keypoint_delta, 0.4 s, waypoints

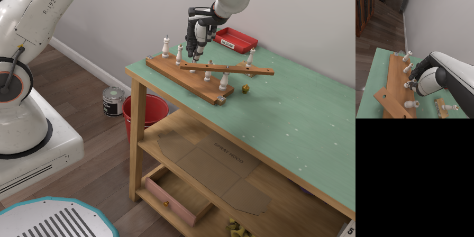R 122 545 1024, -1 100 0, -33 0 94, 6, tips 22 52 176, 34 76 178, 9 83 178, -14 57 87, -30 57 78. Camera 1462, 7 64 77, 99 -11 0

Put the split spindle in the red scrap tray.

R500490500498501506503501494t500507498i499497499m500494498r500501494l500501496
